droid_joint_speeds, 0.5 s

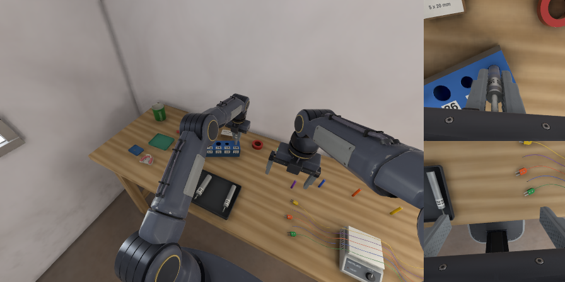R joints -50 34 -27 89 -4 69 27, 445 -28 1058, 0 0 -100, 0 -100 0, 110. L joints 0 66 -4 38 -17 69 1, 700 231 908, 12 0 -99, -4 -100 0, 15. Torso joints 531. Camera 46 38 1548, 63 33 -71, 46 -89 0

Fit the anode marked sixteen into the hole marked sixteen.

[0.00, 0.00, 0.00, 0.00, 0.00, 0.00, 0.00, 0.00, 0.02, 0.04, 0.00, 0.02, 0.00, -0.07, 0.00, 1.00, 0.000]
